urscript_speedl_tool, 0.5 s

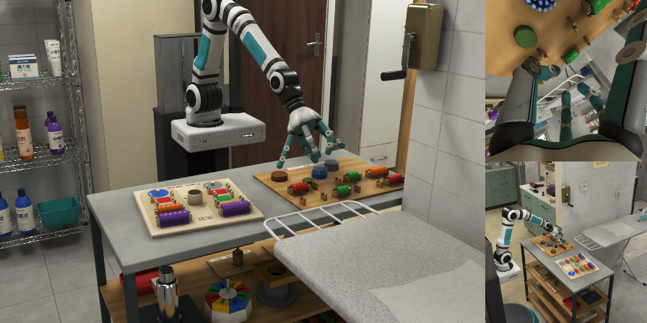R 222 485 1386, 38 76 -53, 28 -64 -71, 42, tips 0 -29 146, 113 -37 129, 17 23 147, -17 23 146, -113 -37 129. Base. Camera 598, 0 34 94, 100 0 0

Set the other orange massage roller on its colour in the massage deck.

speedl(in_tool([0.234, -0.015, 0.039, 0.52, -0.02, 0.00]), a=5)
rq_move(187)
set_thumb([0.000, 0.000, 0.000])
set_index([0.000, 0.000, 0.000])
set_middle([0.000, 0.000, 0.000])
set_ring([0.000, 0.000, 0.000])
set_little([0.000, 0.000, 0.000])
set_base([0.000, 0.000, 0.000])
